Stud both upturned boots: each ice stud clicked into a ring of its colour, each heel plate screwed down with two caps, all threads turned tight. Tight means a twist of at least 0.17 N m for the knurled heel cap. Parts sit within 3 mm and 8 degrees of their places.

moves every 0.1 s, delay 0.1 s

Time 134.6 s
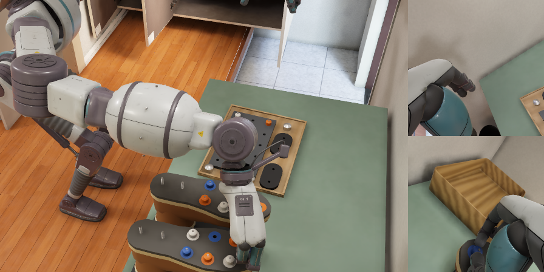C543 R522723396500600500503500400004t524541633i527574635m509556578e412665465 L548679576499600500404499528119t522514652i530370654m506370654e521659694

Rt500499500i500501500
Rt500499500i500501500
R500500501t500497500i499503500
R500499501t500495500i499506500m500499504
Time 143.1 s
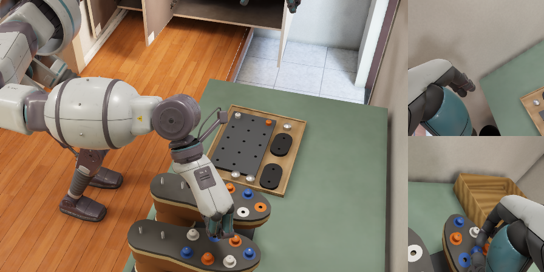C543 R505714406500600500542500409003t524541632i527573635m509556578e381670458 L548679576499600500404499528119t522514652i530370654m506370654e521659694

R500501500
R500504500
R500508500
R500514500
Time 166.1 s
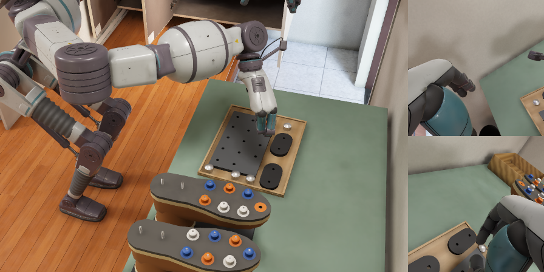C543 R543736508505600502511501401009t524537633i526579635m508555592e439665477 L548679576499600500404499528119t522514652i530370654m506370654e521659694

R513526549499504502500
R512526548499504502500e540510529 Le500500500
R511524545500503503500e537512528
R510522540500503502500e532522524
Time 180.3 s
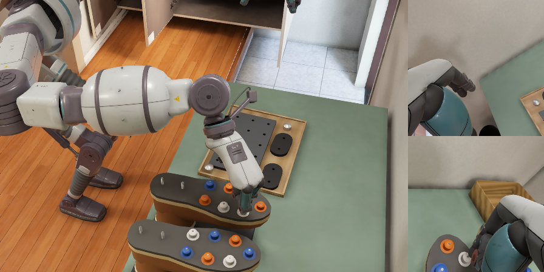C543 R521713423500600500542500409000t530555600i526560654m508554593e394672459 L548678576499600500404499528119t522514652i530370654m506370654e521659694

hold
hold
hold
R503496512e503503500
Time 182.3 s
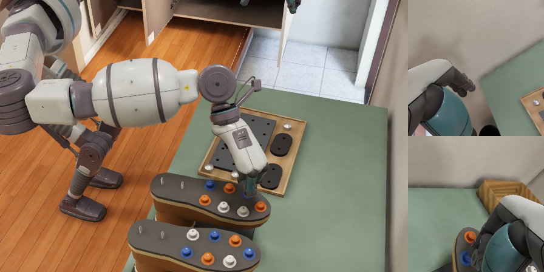C543 R524715435500600500542500409000t530555600i526560654m508554593e397671460 L548679576499600500404499528119t522514652i530370654m506370654e521659694

R481491508i499500500
R477496508i500501500e480506496
R478503508i500499500e480509496
R486507506i500499500
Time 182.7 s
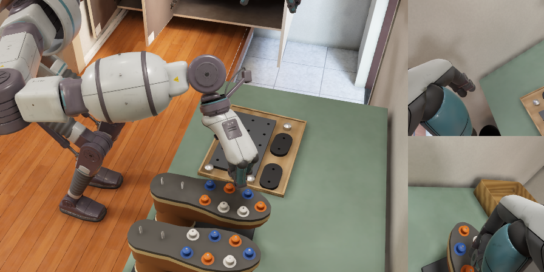C543 R517712438500600500542500409000t530555600i526559653m508554593e389673458 L548678576499600500404499528119t522514652i530370654m506370654e521659694

R493509503i500501500
R498512501
R500515500
R500515500i500501500
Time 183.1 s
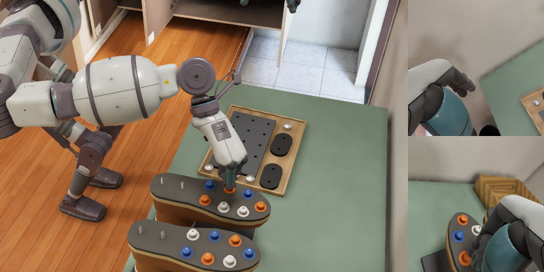C543 R514716440500600500542500409000t530554600i526560654m508554593e387675458 L548679576499600500404499528119t522514652i530370654m506370654e521659694

R500517500
R500518500
R500516499
R500508499
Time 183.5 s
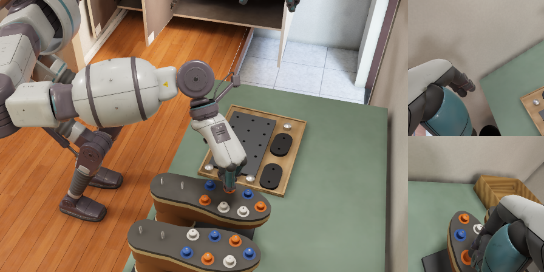C543 R514717440501600499542499409000t530554600i526560654m508554593e387675458 L547678577500600500404500528119t522514652i530370654m506370654e521659694

R500499499
R500493499i499501500
R498489500i499503501
R489488503i499502501
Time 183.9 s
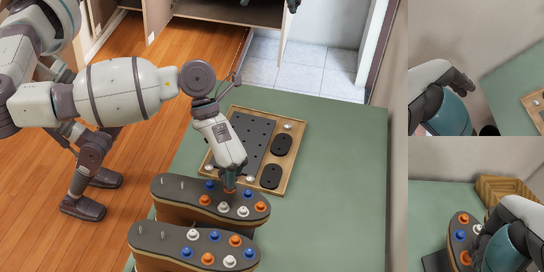C543 R514715439500600500542500409000t530554600i526559653m508554593e387674458 L548679576499600500404499528119t522514652i530370654m506370654e521659694

R480491505i500501500
R475497504i500499500
R477502504
R484507503i500499500
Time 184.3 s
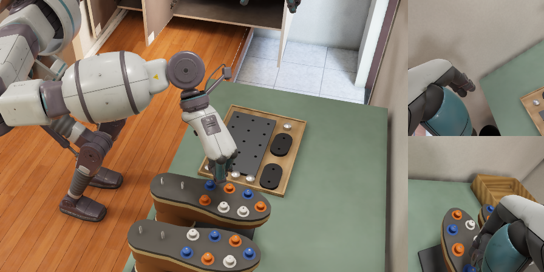C543 R506712441500600500542500409000t530555600i526561654m508554593e378676457 L548678576499600500404499528119t522514652i530370654m506370654e521659694

R493509502
R498512500e497507499
R500514500
R500516499
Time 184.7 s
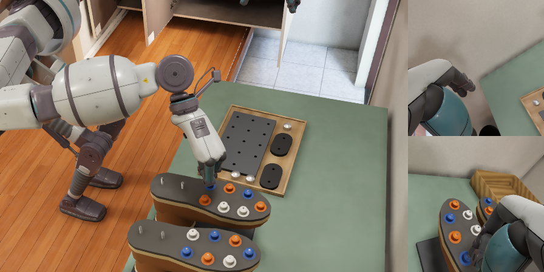C543 R503716442500600500542500409000t530555600i526560654m508554593e376678457 L548679576499600500404499528119t522514652i530370654m506370654e521659694

R500518500
R500518501
R500516500
R500508500
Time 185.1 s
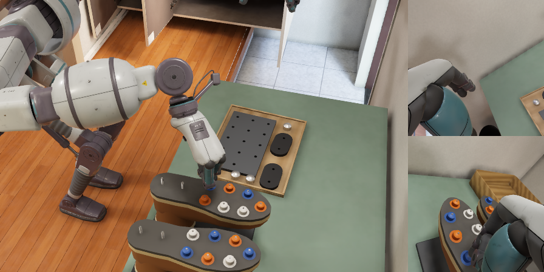C543 R503717442501600499542499409000t530555600i526561654m508554593e376678457 L548678577499600500404499528119t522514652i530370654m506370654e521659694

R500499500i500498499
R500493500
R499490501
R499492501
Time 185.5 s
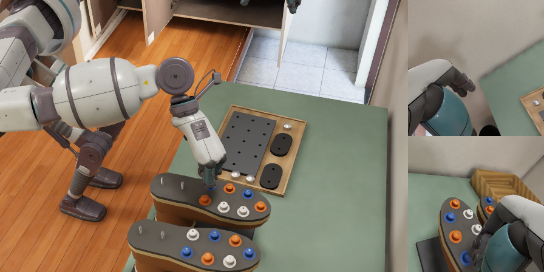C543 R503715442500600500542500409000t530555600i526559653m508554593e377677457 L548679576499600500404499528119t522514652i530370654m506370654e521659694

Ri500499500
hold
Ri500501500
hold
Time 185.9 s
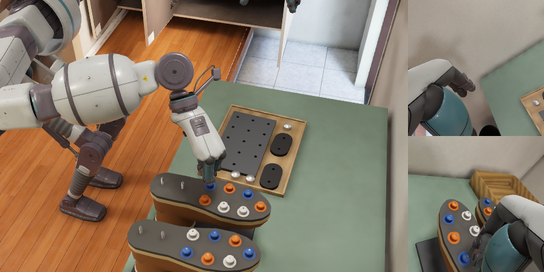C543 R502714442500600500542500409000t530555600i526560654m508554593e377677457 L548679576499600500404499528119t522514652i530370654m506370654e521659694

R500499500
Ri500501500
R500499500
hold
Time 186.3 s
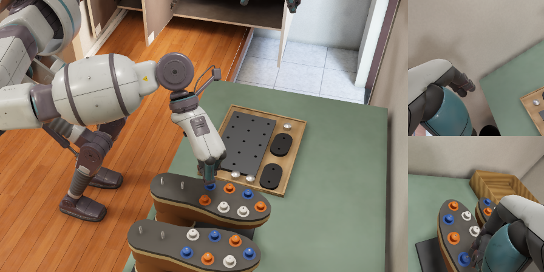C543 R502713442500600500542500409000t530554600i526559654m508554593e377677457 L548679576499600500404499528119t522514652i530370654m506370654e521659694

hold
R497497490
R494494479
R493497474
R494502477
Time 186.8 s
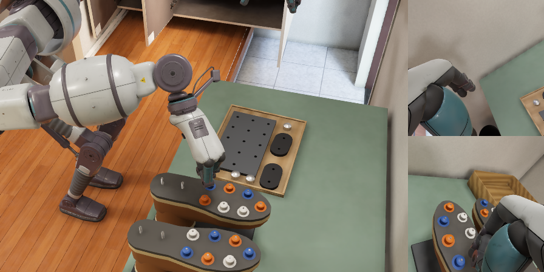C543 R501712436500600500542500409000t530554600i526559654m508554593e375677457 L548679576499600500404499528119t522514652i530370654m506370654e521659694

R496506485
R499508493
R500512498
R500514499
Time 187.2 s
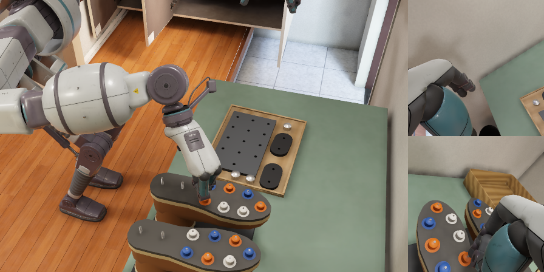C543 R500715431500600500542500409000t530554600i526559654m508554593e373678457 L548679576499600500404499528119t522514652i530370654m506370654e521659694

R499515500
R499517500
R499517500i499502501
R499515499
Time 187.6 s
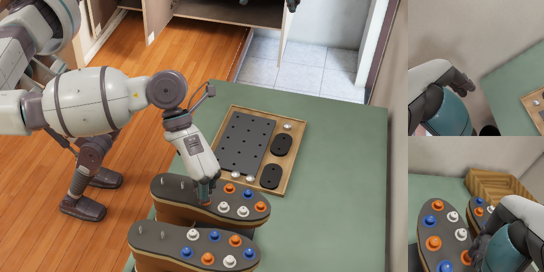C543 R500717431501600499542499409000t530554600i526559653m508554593e373679457 L548678577499600500404499528119t522514652i530370654m506370654e521659694

R499507499
R499498499i500501500e502503499
R499493499e502502500
R501489499
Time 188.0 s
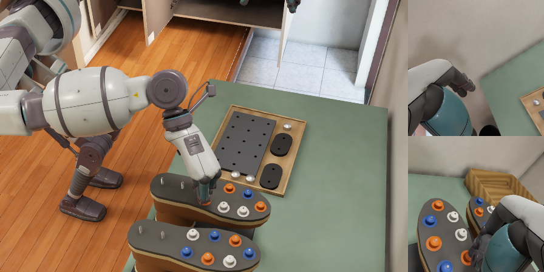C543 R500716431500600500542500409000t530554600i526560654m508554593e373679457 L548679576499600500404499528119t522514652i530370654m506370654e521659694

R510487497
R519490492
R524497489
R522503489
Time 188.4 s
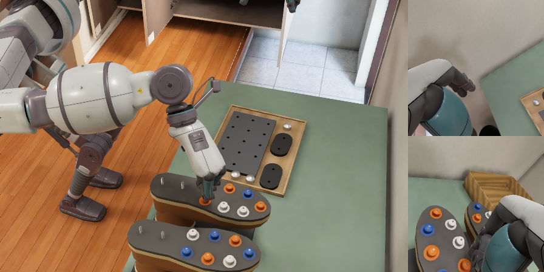C543 R504712428500600500542500409000t530554600i526560654m508554593e380676457 L548678576499600500404499528119t522514652i530370654m506370654e521659694

R515507493
R506509497
R502511499
R500514500
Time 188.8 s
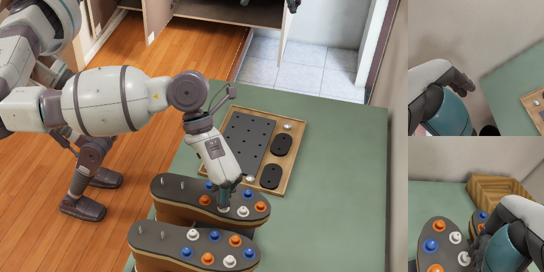C543 R510715426499600500542501409000t530554600i526560654m508554593e384676458 L548679576499600500404499528119t522514652i530370654m506370654e521659694

R500515500
R500516500
R500517500
R500515500i500502501
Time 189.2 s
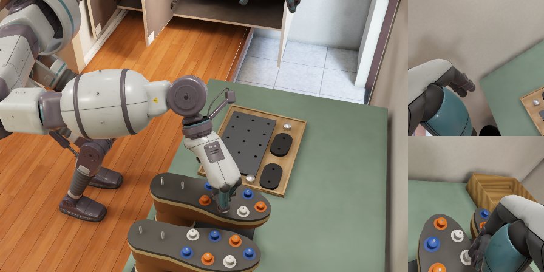C543 R510717426501600499542499409000t530554600i526560653m508554593e383676457 L548678577499600500404499528119t522514652i530370654m506370654e521659694

R500506499
R500498500
R500493500i500499500
R500489500
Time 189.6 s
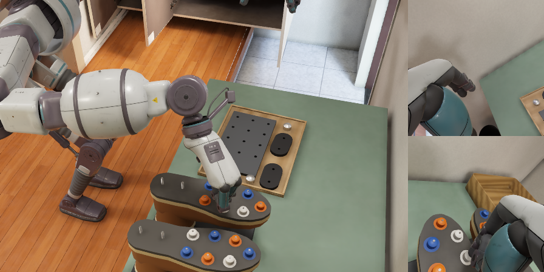C543 R510716426500600500542500409000t530555600i526561654m508554593e383675458 L548679576499600500404499528119t522514652i530370654m506370654e521659694

R499491500
hold
R500500500i500499500
hold
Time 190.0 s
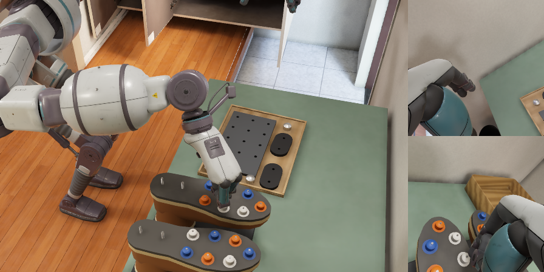C543 R510713426500600500542500409000t530555600i526560654m508554593e384675458 L548678576499600500404499528119t522514652i530370654m506370654e521659694

hold
Ri500499500
R499498496
R497497487
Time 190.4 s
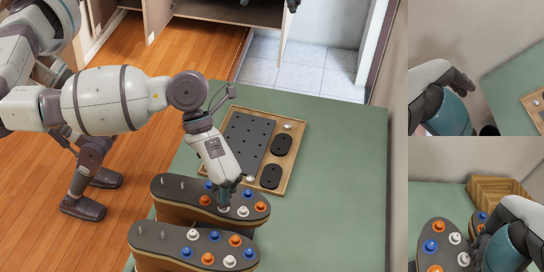C543 R510713426500600500542500409000t530555600i526560654m508554593e384675458 L548679576499600500404499528119t522514652i530370654m506370654e521659694

R493497474e496506499
R489498461
R489501459
R492501468
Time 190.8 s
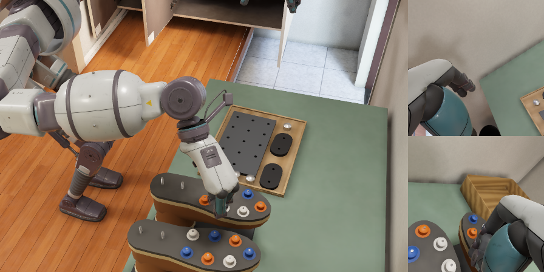C543 R506712413499600501542501409000t530555600i526560654m508554593e382676457 L548679576499600500404499528119t522514652i530370654m506370654e521659694

R495503481
R498505492
R499510498
R500513500
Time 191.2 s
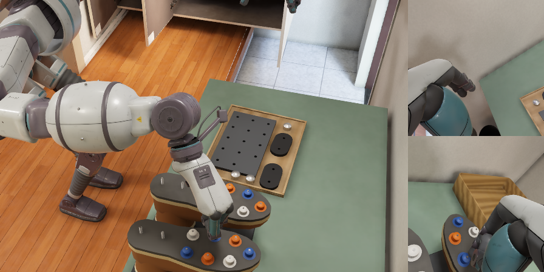C543 R504714406500600500542501409000t530555600i526560654m508554593e382677457 L548679576499600500404499528119t522514652i530370654m506370654e521659694

R500515500
R500516500
R499517501
R499517500
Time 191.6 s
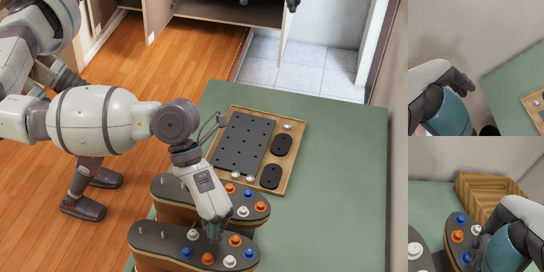C543 R505717406501600499542499409000t530555600i526561654m508554593e381677457 L548678576499600500404499528119t522514652i530370654m506370654e521659694

R500511499
R500502499i501497499
R499495500
R499490501i501496499
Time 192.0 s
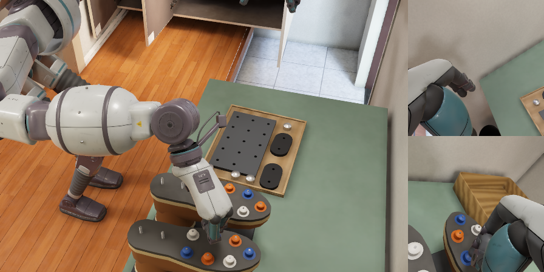C543 R505716406500600500542500409000t530555600i526560654m508554593e381677457 L548679576499600500404499528119t522514652i530370654m506370654e521659694

R505487500i500497499
R515488497i500499500
R523494494i499500500
R525501493e526497503
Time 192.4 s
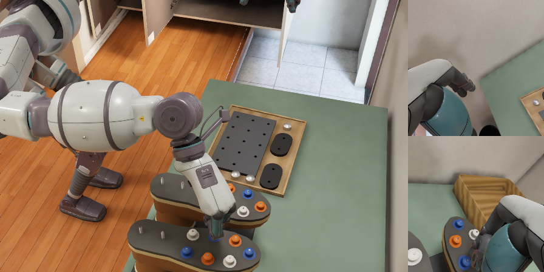C543 R508712405500600500542500409000t530555600i526559653m508554593e387674458 L548678576499600500404499528119t522514652i530370654m506370654e521659694

R520506495
R511508497
R503509498
R500512500i500499500
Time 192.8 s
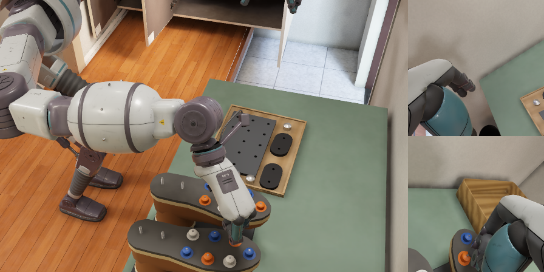C543 R515714403499600501542501409000t530555600i526560654m508554593e393674459 L548679576499600500404499528119t522514652i530370654m506370654e521659694

R500515500
R500516500
R500517500
hold
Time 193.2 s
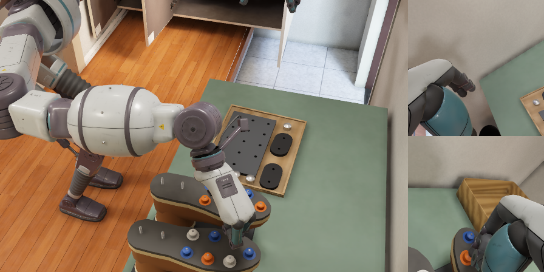C543 R515717403501600499542499409000t530555600i526561654m508554593e392675458 L548678576499600500404499528119t522514652i530370654m506370654e521659694

R500511500
R500502500i500498499
R500495500i501497499
R500490501
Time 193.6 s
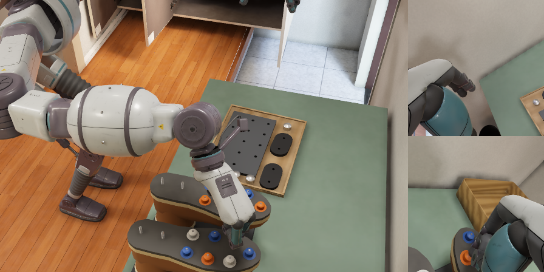C543 R515716403500600500542500409000t530555600i526560654m508554593e393674459 L548679576499600500404499528119t522514652i530370654m506370654e521659694

R499489501
R499493501i500501500
hold
hold
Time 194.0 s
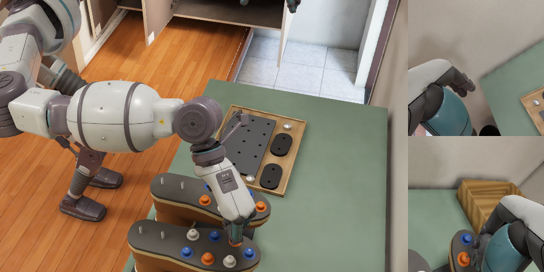C543 R515713403500600500542500409000t530555600i526559653m508554593e393673459 L548678576499600500404499528119t522514652i530370654m506370654e521659694

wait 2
R500500500
hold
R500501500
hold
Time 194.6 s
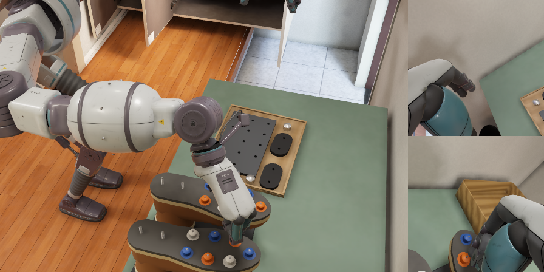C543 R515713403500600500542500409000t530555600i526560653m508554593e393673459 L548679576499600500404499528119t522514652i530370654m506370654e521659694

hold
hold
R502499498500504500500
R505498495500508500500
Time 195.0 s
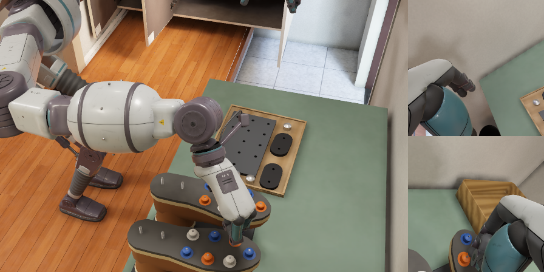C543 R515713403500600500540500408000t530555600i526560653m508554593e394673459 L548679576499600500404499528119t522514652i530370654m506370654e521659694

R509497492500512500500
R510498489500516500500
R511499488499518500500
R511501489499518500500e532497508
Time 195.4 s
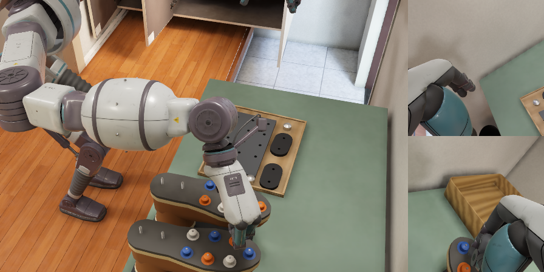C543 R519713399500600500519500402000t530555600i526560653m508554593e404670461 L548679576499600500404499528119t522514652i530370654m506370654e521659694

R509501491499515500500
R506503493500510501500
R503504496500505501500
R501507499499502500500
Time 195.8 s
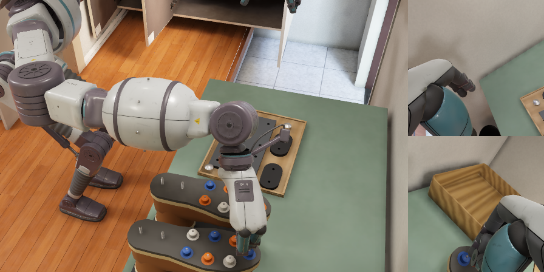C543 R522714396500600501504501400000t530555600i526560653m508554593e413669464 L548679576499600500404499528119t522514652i530370654m506370654e521659694

R499511500
R499515500
R500515500
R501519500i499504502
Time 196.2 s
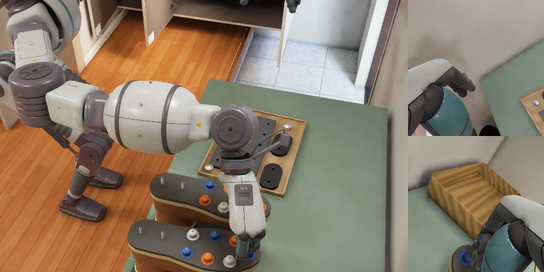C543 R522716396501600499503499400000t530555600i526559653m508554593e412671463 L548678576499600500404499528119t522514652i530370654m506370654e521659694

R501520500
R501518500i499503501
R500510499i499500500
R500501498
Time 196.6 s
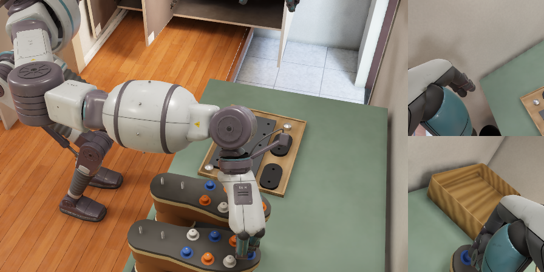C543 R522716396501600499503498400000t530555600i526560654m508554593e412671463 L548678577499600500404499528119t522514652i530370654m506370654e521659694

R500495499i500501500
R500491500501499501500i500501500
R497489500501496500500
R493492497500492500500
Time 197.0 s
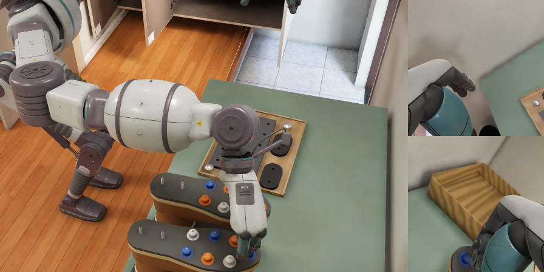C543 R522714396500600500506500400000t530555600i526560653m508554593e412669463 L548679576499600500404499528119t522514652i530370654m506370654e521659694

R488496494500488500500
R485499492500484500500
R483500491500482500500
R483500492500482499500e472511491
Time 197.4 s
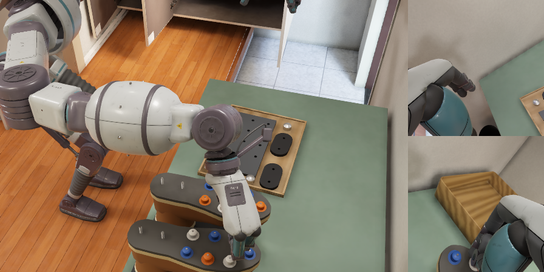C543 R516713393499600500527500404000t530555600i526560653m508554593e401671461 L548679576499600500404499528119t522514652i530370654m506370654e521659694

R487501494500486499500
R491503495500490500500
R496505498500494500500
R498508499
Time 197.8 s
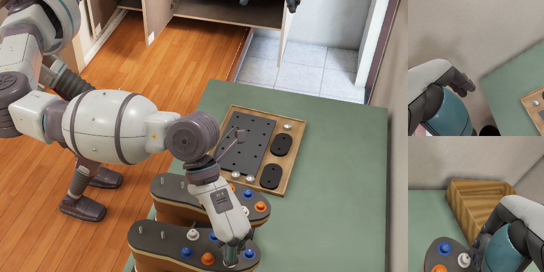C543 R512713391500600499542499409000t530555600i526560653m508554593e394674459 L548679576499600500404499528119t522514652i530370654m506370654e521659694

R500512500
R500514500
R500515500i499504502
R500519500
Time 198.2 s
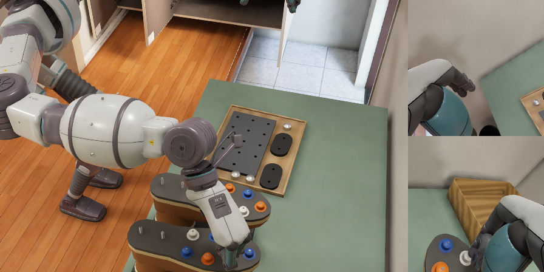C543 R512716391501600499542499409000t530555600i526560653m508554593e393675459 L548678576499600500404499528119t522514652i530370654m506370654e521659694

R500520499i499503501
R501518499i500501501
R501510498
R501501499i500499500
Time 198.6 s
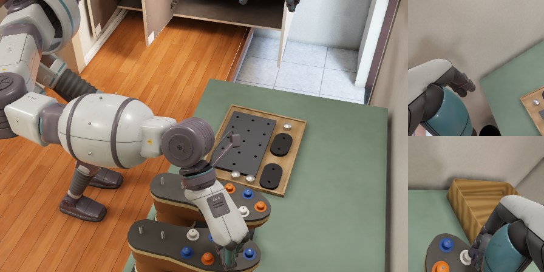C543 R511716391501600499542498409000t530555600i526559654m508554593e393675459 L548678577499600500404499528119t522514652i530370654m506370654e521659694

R501495499
R500491499
R499491500
Ri500501500
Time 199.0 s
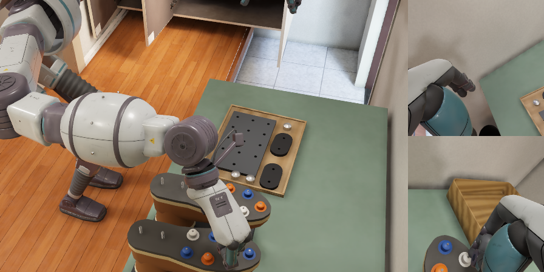C543 R512714391500600500542500409000t530555600i526559654m508554593e394673459 L548679576499600500404499528119t522514652i530370654m506370654e521659694

Ri500501500
Ri500499500
hold
hold
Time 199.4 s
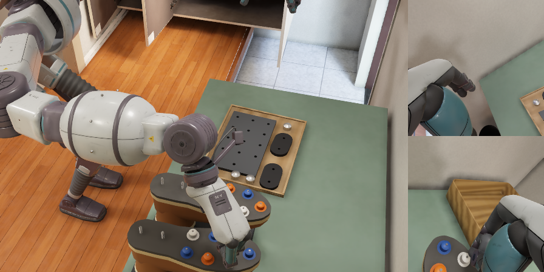C543 R512714391500600500542500409000t530555600i526559653m508554593e394673459 L548679576499600500404499528119t522514652i530370654m506370654e521659694

R489496502i500501500
R479494503i500499500
R474497503
R476503503501500500500i500499500
